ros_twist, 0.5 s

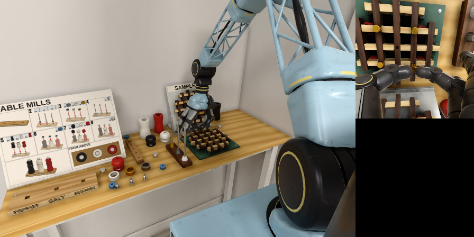R 680 -98 68, -12 10 -99, -5 99 11, 5, tips 0 -17 158, 30 94 176, 0 12 160, -30 95 177. Base. Camera -74 313 547, 83 -34 -44, -38 -93 -1

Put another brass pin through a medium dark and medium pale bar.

twist: {linear: {x: -0.001, y: 0.000, z: -0.021}, angular: {x: 0.00, y: 0.00, z: 0.00}}
gripper: {position: 0.000}
thumb: {thumb_x: 0.000, thumb_y: 0.000, thumb_z: 0.000}
index: {index_x: 0.000, index_y: 0.000, index_z: 0.000}
middle: {middle_x: 0.000, middle_y: 0.000, middle_z: 0.000}
ring: {ring_x: 0.000, ring_y: 0.000, ring_z: 0.000}
cmd_vel: {linear: {x: 0.000, y: 0.000}, angular: {z: 0.000}}
